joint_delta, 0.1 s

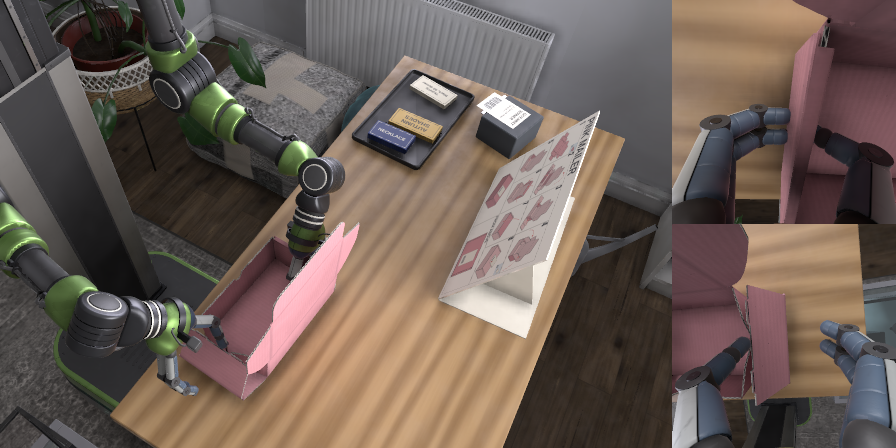R joints 10 -14 110 48 -82 73, 460 -183 909, 41 7 -91, -2 -100 -9, 77, tips 0 -46 146, 12 47 147, -12 48 147. L joints -3 1 84 41 -81 83, 487 129 817, 11 -1 -99, -5 -100 0, 4, tips 0 20 129, 12 -2 128, -12 -2 127. Torso joints 732. Base. Camera 850 -450 1900, -28 53 -80, 86 51 3

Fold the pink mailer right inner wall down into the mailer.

R442497492492550530504t500496499i500500500m500500500 L500501497499500500496t500486493i500508495m500512490 B500500500
